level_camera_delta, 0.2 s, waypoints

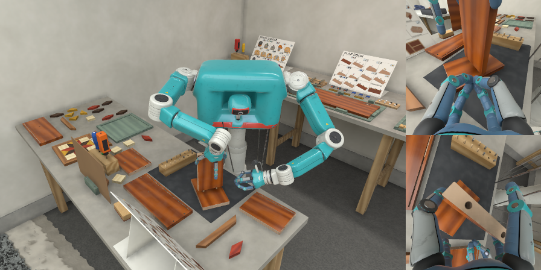R 23 769 1036, -15 83 53, 96 -1 29, 113, tips 0 -64 124, 76 0 122, 0 63 124, -83 0 119. L 142 874 1011, -91 35 21, -7 -66 75, 1, tips 0 7 122, 9 0 122, 0 -8 121, -8 0 122. Base. Camera 967, -1 52 85, 100 2 0

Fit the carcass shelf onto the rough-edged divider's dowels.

R499499500498500499498t500498500i501500500m500501500r499500499 L500500499501499499499t500498499i497500498m500502499r504500498 B499500500
